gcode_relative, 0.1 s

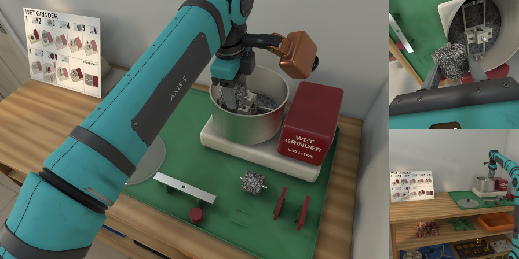R 763 105 259, 12 -6 -99, 96 25 10, 55. Base. Camera 383 -163 667, 43 50 -75, 67 -74 -10

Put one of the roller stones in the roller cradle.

G91 G1 X15.4 Y13.7 Z-6.4 A-0.3 B1.2 C0.0 S45.3
